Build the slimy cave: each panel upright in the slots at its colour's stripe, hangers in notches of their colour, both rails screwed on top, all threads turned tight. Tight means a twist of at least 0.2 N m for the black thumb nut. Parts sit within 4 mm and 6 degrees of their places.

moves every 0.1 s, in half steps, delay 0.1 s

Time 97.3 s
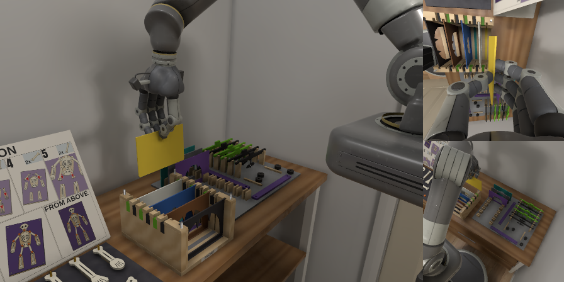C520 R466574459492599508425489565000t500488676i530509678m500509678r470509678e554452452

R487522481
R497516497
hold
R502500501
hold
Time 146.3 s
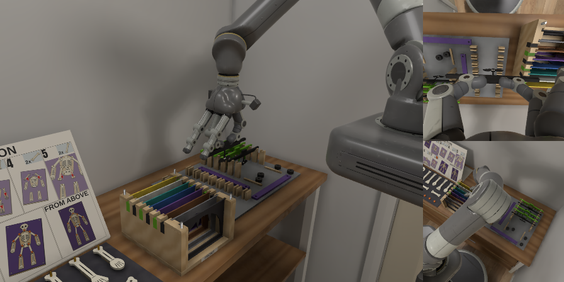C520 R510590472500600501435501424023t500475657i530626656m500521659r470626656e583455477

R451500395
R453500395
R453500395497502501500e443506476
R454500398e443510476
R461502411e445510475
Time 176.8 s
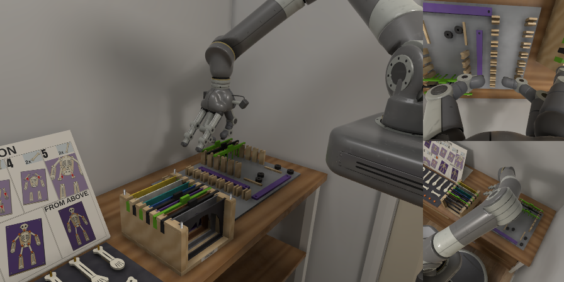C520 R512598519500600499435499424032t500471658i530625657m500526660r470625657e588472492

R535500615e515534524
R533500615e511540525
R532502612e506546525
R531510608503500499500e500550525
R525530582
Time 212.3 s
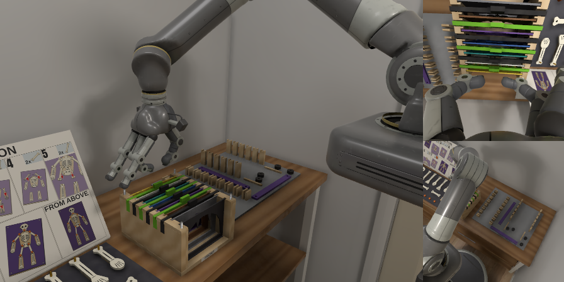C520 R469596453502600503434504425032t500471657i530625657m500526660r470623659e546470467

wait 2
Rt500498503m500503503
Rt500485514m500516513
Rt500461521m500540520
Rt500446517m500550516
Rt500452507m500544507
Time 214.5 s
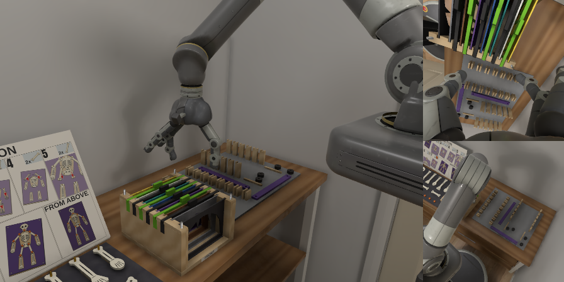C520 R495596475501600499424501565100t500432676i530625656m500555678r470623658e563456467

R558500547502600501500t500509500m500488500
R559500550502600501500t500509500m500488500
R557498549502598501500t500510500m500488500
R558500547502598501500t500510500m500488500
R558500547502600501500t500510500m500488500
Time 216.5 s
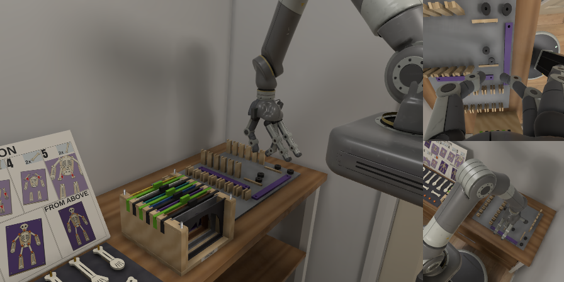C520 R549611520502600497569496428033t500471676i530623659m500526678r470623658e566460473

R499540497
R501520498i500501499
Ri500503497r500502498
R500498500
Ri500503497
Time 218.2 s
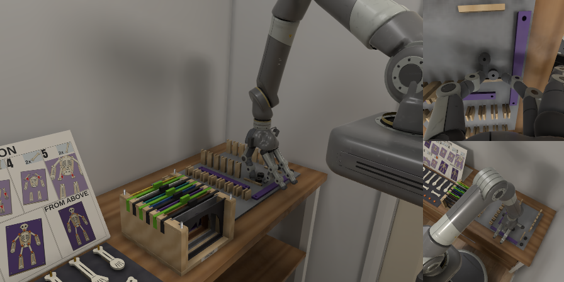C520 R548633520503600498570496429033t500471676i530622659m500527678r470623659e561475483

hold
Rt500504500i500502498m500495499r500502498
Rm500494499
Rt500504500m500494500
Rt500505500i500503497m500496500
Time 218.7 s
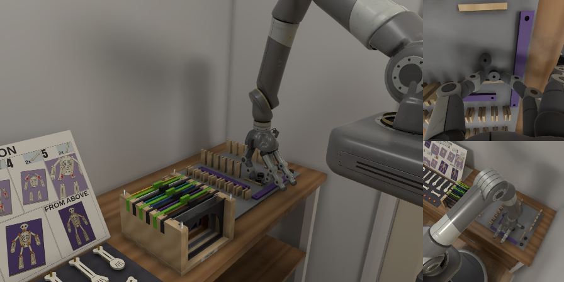C520 R548634521502600498570497429028t500472676i530621660m500523678r470622660e561475484

Rm500496500
Rt500505500m500496500
Rt500506500
Rt500505498m500494498
Rt500515494i500500499m500480491r500499500
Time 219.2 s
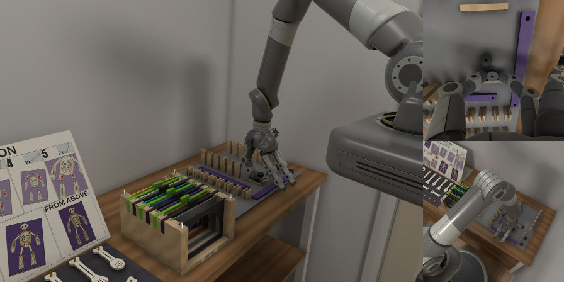C520 R547633521502600498570498429022t500474677i530621660m500519678r470622660e562475483

Rt500523490i500496503m500469484r500496503
Rt500521491i500493505m500471486r500493506
Ri500494504r500494505
R503504497t500521492i500496503m500470486r500495503
Rm500469485r500496503
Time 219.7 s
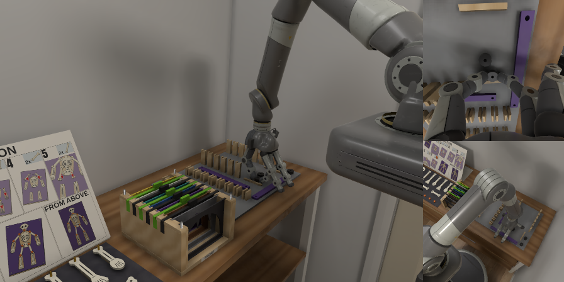C520 R548634521502600498570497429018t500476675i530608670m500517677r470613667e561475484

Ri500501499r500498502
hold
hold
R503486499r500498501
R504470501r500496502
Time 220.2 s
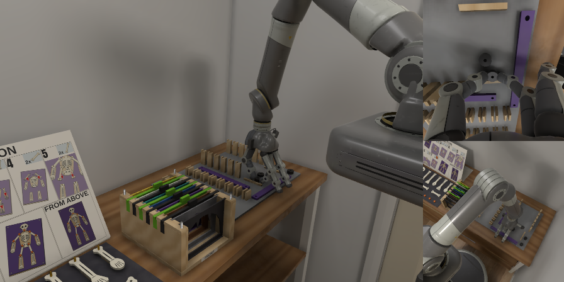C520 R548634520502600498570497429018t500477675i530603673m500517677r470608670e562474483

R506464515
R513472530i500505497m500470485r500496502
R524484554r500495502
R529496569
R531504570t500520492r500495502e530524531
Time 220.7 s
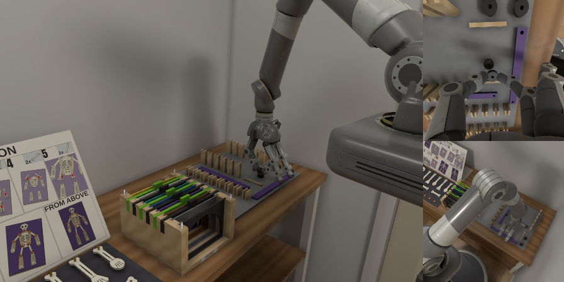C520 R553627531503600497570496429018t500477675i530607671m500517677r470600674e566473485

R524508559r500494502e526526530
R516520535
R504532512
R500530500
R500518500
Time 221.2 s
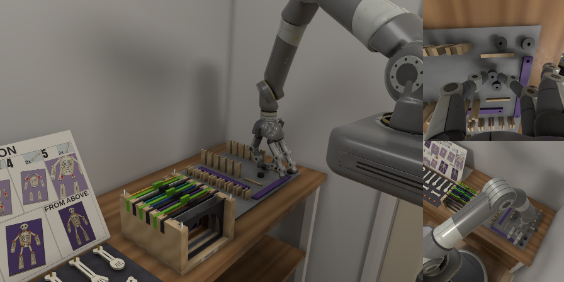C520 R556632540503600497570496429018t500477675i530608670m500517677r470594676e569480491

R500508500
hold
hold
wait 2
Rt500510497m500484494
Rt500501500m500499500
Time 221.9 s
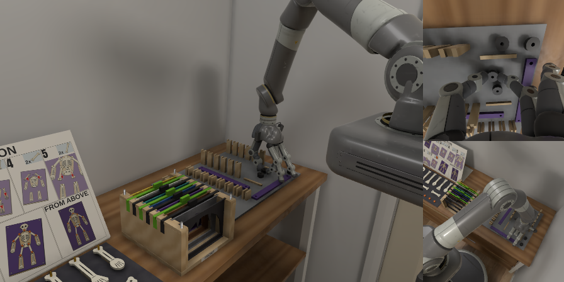C520 R556634540503600498570496429018t500477675i530608670m500517677r470594676e569481491

Rt500498500m500501500
Rt500497500m500502500
Rt500496500m500502499
Rt500496500i500501499m500503499r500502499
Rt500496500i500502499m500504499r500504498
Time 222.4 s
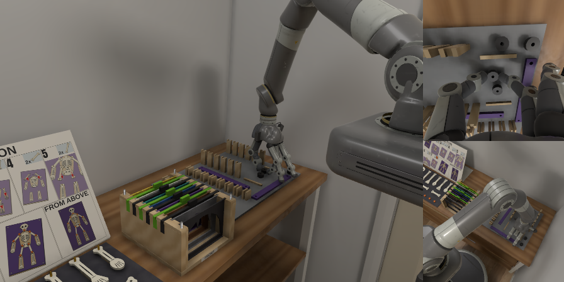C520 R556634540503600498570496429024t500474675i530608670m500521677r470594676e569481491

Rt500496500m500503500
hold
Rt500497500
hold
hold
R500484500
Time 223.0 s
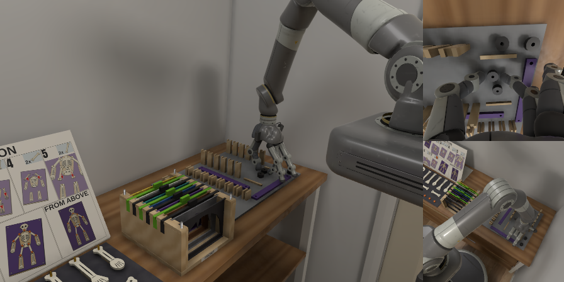C520 R556634540503600498570496429031t500470675i530609669m500524677r470598674e569481491

R500466500
R500442500t500502501i500507495m500502501r500511495
R501426498i500509493r500514492
R500412500i500512490m500502501r500520488e514440465
R500404500i500509492r500514490e517440461
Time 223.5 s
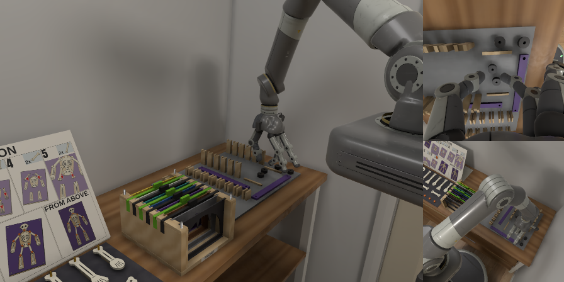C520 R556620540502600498570497429032t500471676i530615665m500526678r470608669e571469484

R500404500i500509492m500501500r500511492e516442459
R500410500i500507494r500507494e515450461
R501434498i500506494m500501500r500505496
R500460500
R499482502i500505496
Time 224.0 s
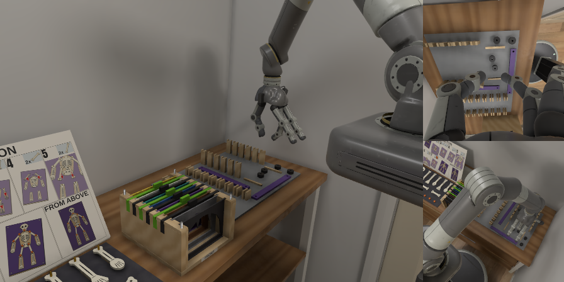C520 R556597539502600498570497429032t500471676i530620661m500527678r470624658e574457475

R500494500r500501499
hold
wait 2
Rt500499500
Rt500490504m500509503
Rt500470507m500530506
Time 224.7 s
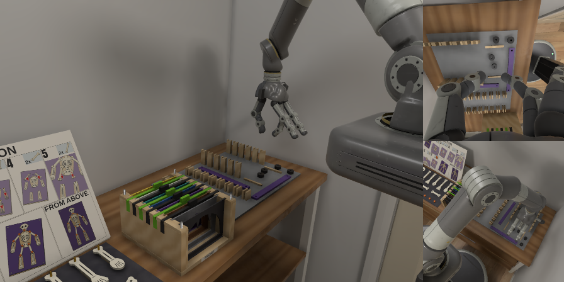C520 R556596539503600498570496429033t500471676i530623659m500527678r470625657e574456475

Rt500450504m500548503
Rt500445497m500549498
Rt500461494m500538494
hold
Rt500489496
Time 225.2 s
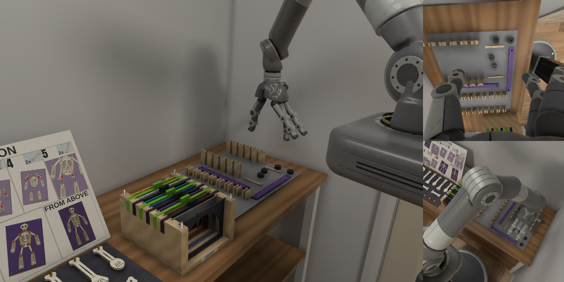C520 R556596539503600498570496429152t500413678i530623659m500587679r470625657e574456475

hold
R501500498t500501499i500502498m500496500
R503500480t500511500m500488500
R507500456502496501500
R511500424503492503500t500510499i500502498m500490499
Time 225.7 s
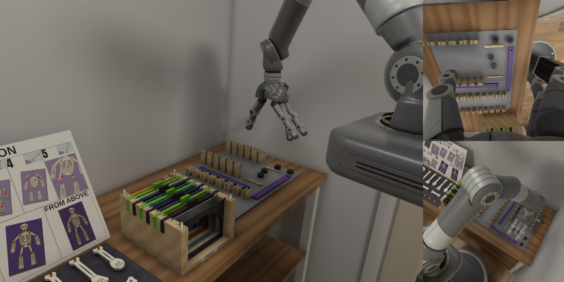C520 R556596537502600498571497429144t500415677i530623659m500582679r470625657e575454472

R514504401503490503500t500508499m500490499
R513518405501492503500t500507499m500489499
R512536422499494502500t500506500m500488500
R508554452500496500500t500507500m500487501
R503562478500498500500t500507500m500487501e491528533
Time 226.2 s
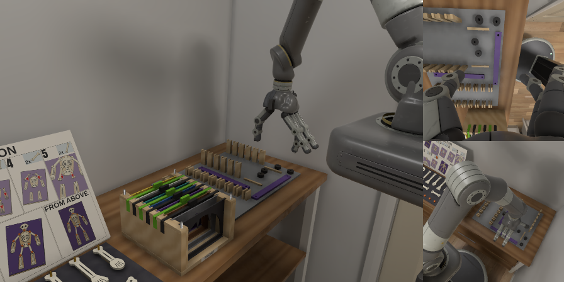C520 R560602514500600500576500435116t500426676i530622660m500565678r470625657e576449466

R501564492t500508500m500488500e492538544
R501564498t500508500m500489500
R502562501t500509500m500488496
R499558502t500509499m500488491
R500548500t500510499m500488486
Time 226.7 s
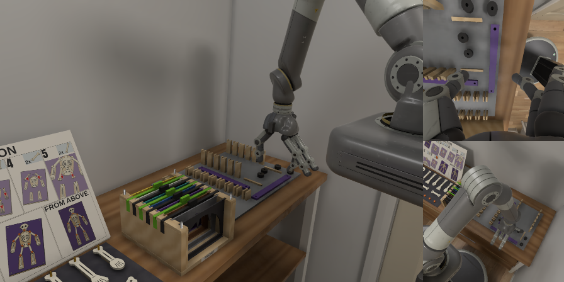C520 R560619512500600500576500435087t500436676i530622660m500547676r470625657e573460477

R500536500t500510500m500488486
R500518500t500510500m500489490
Rt500511496m500490495
Rt500512491m500498498
R500500500t500512486m500496499
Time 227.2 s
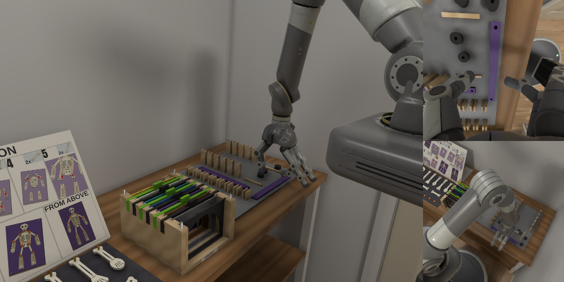C520 R560626512500600500576500435055t500451674i530622660m500529660r470625657e572464480

Rt500513485m500498500
Rt500511489
Rt500508494
Rt500506499
Rt500498504i500502498m500493497r500498502
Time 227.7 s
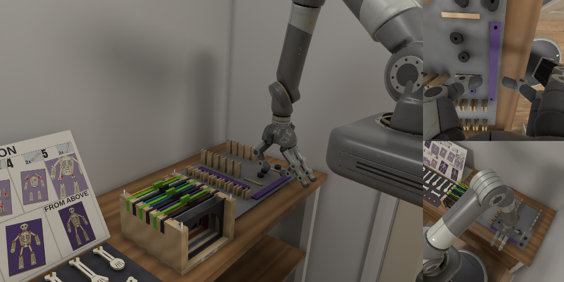C520 R560626512500600500576500435036t500468657i530622660m500527660r470625657e572464480

Rt500494503i500503497m500499500r500500501
R500506500t500502500
R501520498i500505496m500503501
R501532498
R501542498i500503497r500501499
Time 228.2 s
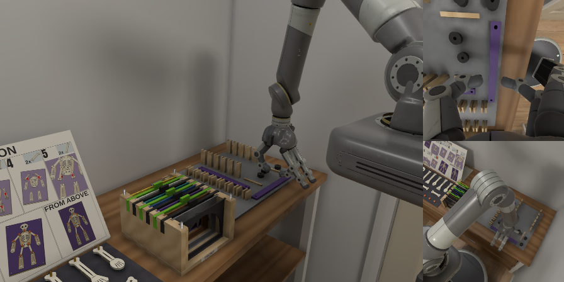C520 R560629512500600500576500435033t500469658i530623659m500526660r470624658e571467483

R501542498
R501532498
R500522500r500502498
R500516500
R500512500
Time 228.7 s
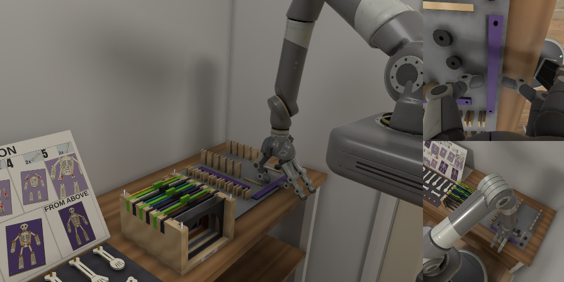C520 R560638512500600500576500435032t500471658i530625657m500526660r470623659e569474487

hold
hold
hold
Rt500505500m500495500r500502498
hold
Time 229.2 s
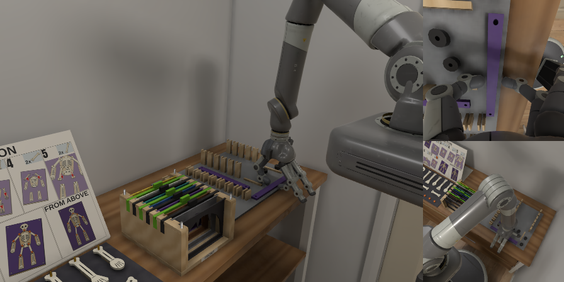C520 R560639512500600500576500435031t500472658i530625657m500526660r470623659e569474487

hold
Rt500504500m500495500
Rm500495500
Rt500503500
Rt500499499m500495500
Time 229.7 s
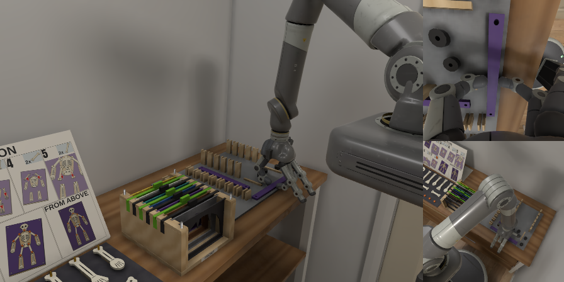C520 R560639512500600500576500435018t500477658i530625657m500518660r470622660e569474487

Rt500501498i500499501m500496498
Rt500508495i500494505m500487492r500499500
Rt500515492i500493506m500479486r500496503
Ri500492506m500480488r500493506
Rt500516493i500492506m500478488r500494504
Rt500516492i500492506m500477487r500496503
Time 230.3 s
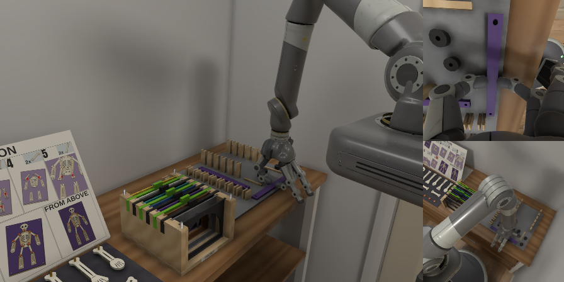C520 R560638512500600500576500435015t500478657i530616664m500516659r470613667e569474487

Rt500517492i500492505m500476486r500496502
Rt500517491i500492505m500475485r500493504
R502498501i500492505r500495503
R502488501i500492505m500475484r500492504
R500474500i500492505r500493504
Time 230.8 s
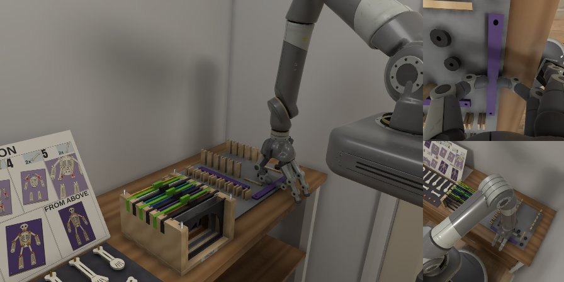C520 R560637512500600500576500435014t500479658i530604671m500516660r470606671e569473486

R500462500i500492504r500493504
R500462500r500494503
R500472500
R501482498i500497501
Rr500497501
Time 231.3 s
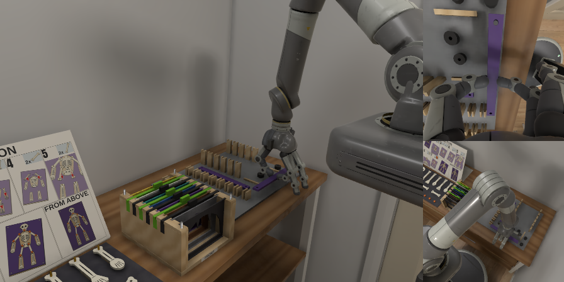C520 R560629512500600500576500435014t500479658i530596676m500516660r470597676e570466482

hold
hold
hold
Ri500512494r500513493
Ri500516491r500516491
Ri500516491r500516491
